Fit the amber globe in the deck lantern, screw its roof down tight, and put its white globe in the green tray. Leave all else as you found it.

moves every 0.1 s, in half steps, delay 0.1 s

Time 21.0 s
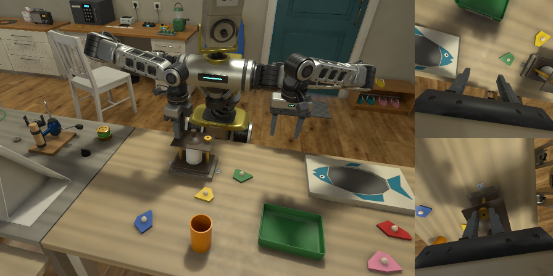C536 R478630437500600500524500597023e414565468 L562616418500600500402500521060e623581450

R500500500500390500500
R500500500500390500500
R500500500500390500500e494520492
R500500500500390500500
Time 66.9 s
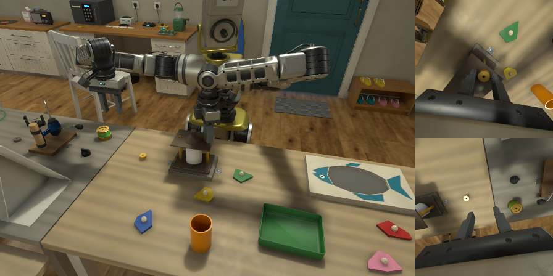C536 R420615451500600500403500523043e384587508 L503629432500600500514500401034e574562428

L500500500500610500500
L500500500500610500500
L500500500500610500500e500524489
L500500500500610500500
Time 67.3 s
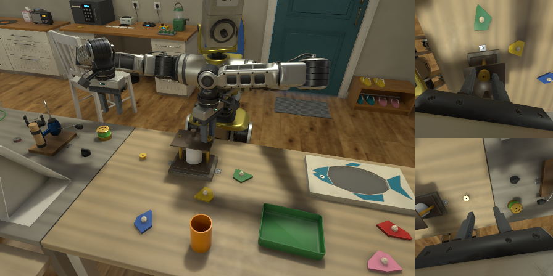C536 R420615451500600500403500523043e384587508 L503629431500600500436500423034e574568425

L500500500500610500500
L500502500500608500500e499520493
L500500500500608500500
L499500501500610500500
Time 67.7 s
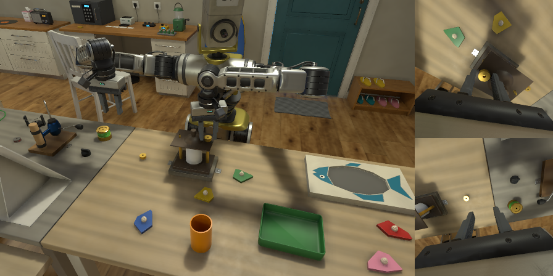C536 R420616451500600500403500523043e384587508 L503629431500600500400500496034e575573423

L500502500500610500500
L500502500500610500500e497518494
L500502500500610500500
L500502500500594500466
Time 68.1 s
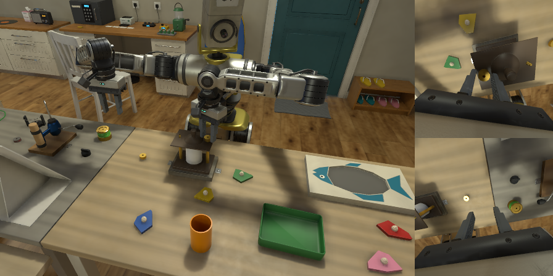C536 R420615451500600500403500523043e384587508 L503629432500600500430500572034e574578421

L500502500500516500500
L500500500499434499500e499484504
L500500500499398499500
L500500500500390500500
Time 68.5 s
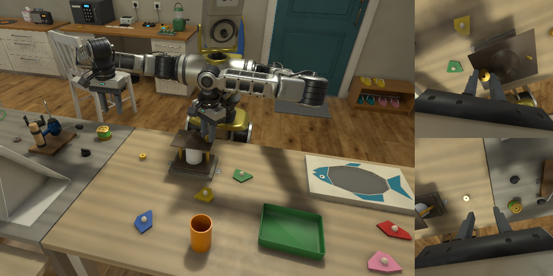C536 R420615451500600500403500523043e384587508 L503629432500600500426500567024e574579421

L500500500500390500500e501476507
L500500500500390500500
L500500500500390500500
L501500499500390500500e501474510
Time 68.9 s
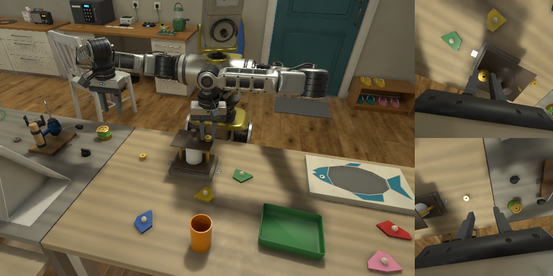C536 R420615451500600500403500523043e384587508 L503629432500600500401500490024e574574422

L501500499500390500500
L501500499500390500500
L501500499500390500500e500476511
L503500500500390500500
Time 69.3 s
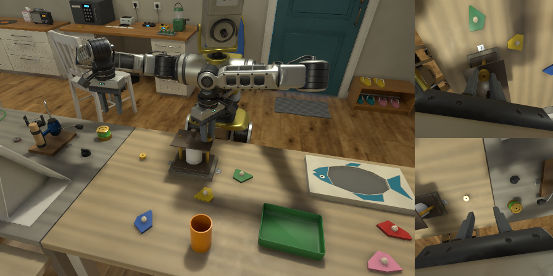C536 R420616451500600500403500523043e384587508 L503629432500600500441500419024e574569424

L503500500501390499500e499470516
L503500500501390499500
L503500500501390499500
L501500501500390500500
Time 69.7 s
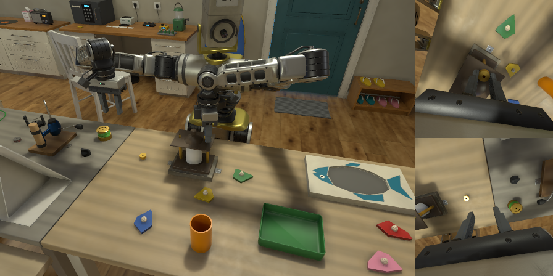C536 R420615451500600500403500523043e384587508 L502629431500600500520500402024e574563427

L501500501500390500500e494468520
L501500501501392499500
L501500501501392499500
L501500501500390500500
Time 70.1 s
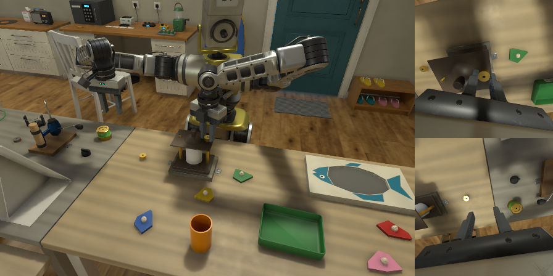C536 R420615451500600500403500523043e384587508 L503629431500600500586500449024e573557431

L501500501500390500500e489464525
L501500501501390499500
L501500501501390499500
L500500503500390500500
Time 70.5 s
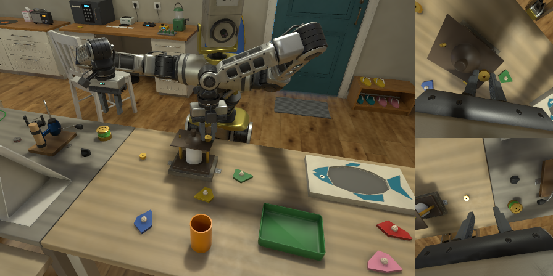C536 R420615451500600500403500523043e384587508 L503629431500600500595500530024e571550436

L500500503500392500500e480464537
L500500503500400500500
L499500501500436500500
hold
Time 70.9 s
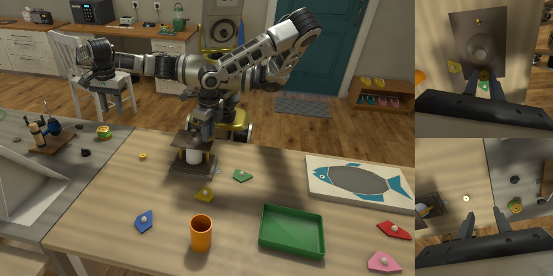C536 R420616451500600500403500523043e384587508 L503629431500600500548500588024e567542444

hold
hold
L499500501500546500510
L499498501500594500500
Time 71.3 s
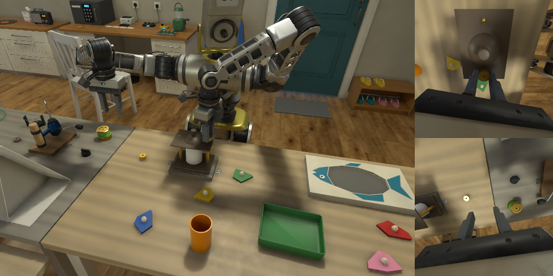C536 R420615451500600500403500523043e384587508 L503629431500600499548500588024e566542445

L500498500501610501500
L501498499500610500500
L501498499500610500500
L500500500500610500500
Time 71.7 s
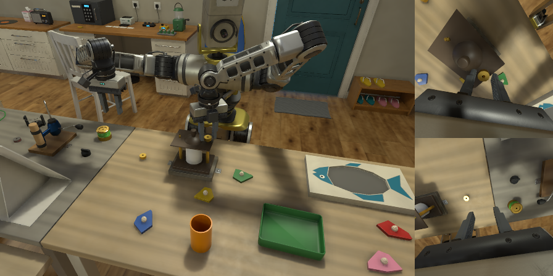C536 R420615451500600500403500523043e384587508 L503628432500600500597500524034e570549437

L500502500500608500500e508528477
L500500500500608500500
L500500500500610500500
L500500500500610500500
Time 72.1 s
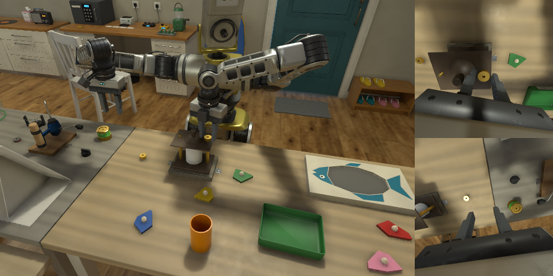C536 R420615451500600500403500523043e384587508 L503628432500600500583500444034e573556432

L500500500499610501500e504526484
L500500500499610501500
L500500500500608500500
L500500500500608500500
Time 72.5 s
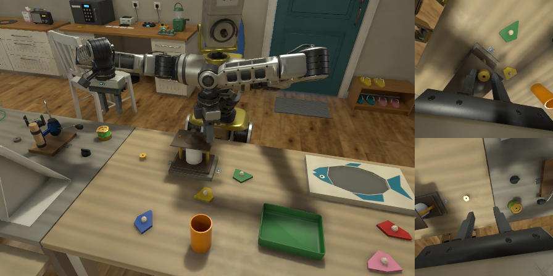C536 R420615451500600500403500523043e384587508 L503628432500600500514500401034e574562428

L500500500500610500500e500524489
L500502500500610500500
L500500500500610500500
L500500500500610500500
